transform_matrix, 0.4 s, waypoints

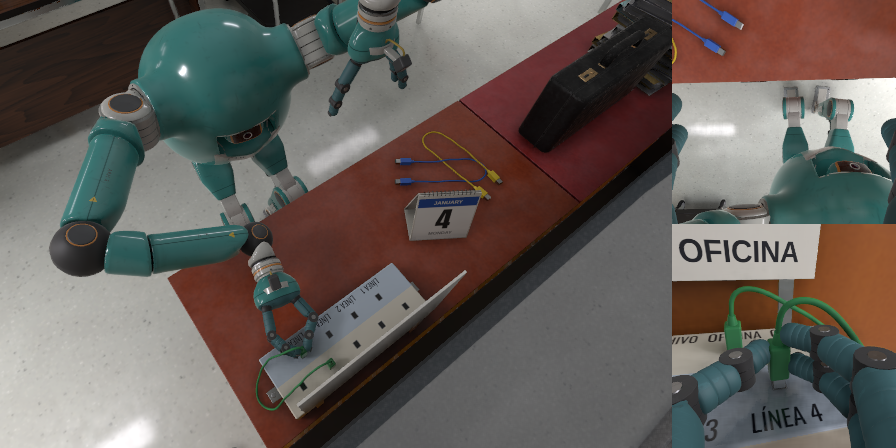R 692 -159 78, 99 -14 -10, -13 -99 9, 6, tips 0 -16 144, 12 6 145, -12 8 146. L 404 171 305, 0 0 -100, 0 -100 0, 126, tips 0 75 145, 12 -74 147, -12 -74 147. Base. Camera 839 -189 844, -38 27 -89, 54 84 2
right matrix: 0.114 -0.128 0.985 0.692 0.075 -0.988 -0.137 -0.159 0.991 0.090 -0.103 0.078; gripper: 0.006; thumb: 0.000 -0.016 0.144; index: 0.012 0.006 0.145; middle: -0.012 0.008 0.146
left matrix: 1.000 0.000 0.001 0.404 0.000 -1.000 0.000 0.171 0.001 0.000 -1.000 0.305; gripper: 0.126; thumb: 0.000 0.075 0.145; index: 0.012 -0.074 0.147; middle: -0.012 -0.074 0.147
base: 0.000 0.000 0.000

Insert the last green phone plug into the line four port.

right matrix: 0.121 -0.127 0.985 0.692 0.076 -0.988 -0.136 -0.159 0.990 0.091 -0.110 0.066; gripper: 0.000; thumb: 0.000 0.012 0.129; index: 0.012 -0.014 0.134; middle: -0.012 -0.015 0.134
left matrix: 1.000 0.000 0.000 0.405 0.000 -1.000 0.000 0.171 0.000 0.000 -1.000 0.304
